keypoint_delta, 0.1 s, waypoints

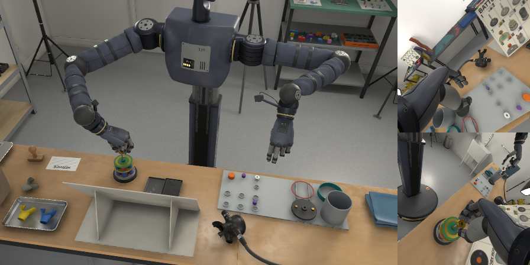R -274 970 992, -1 100 5, 100 1 9, 17, tips 15 30 124, 24 62 125, 6 62 125, -10 43 56, -22 42 51. L 290 879 890, 0 100 0, 27 0 96, 31, tips 15 -24 125, 24 -70 126, 6 -70 125, -10 -40 66, -21 -39 59. Base. Camera 1112, 2 66 75, 100 -3 0

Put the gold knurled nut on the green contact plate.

R500500500514500501486500499t501512497i499495498m500494498r500500500l500500500 L500500500500500496502500505m500500500r500499500l500500500 B500500500
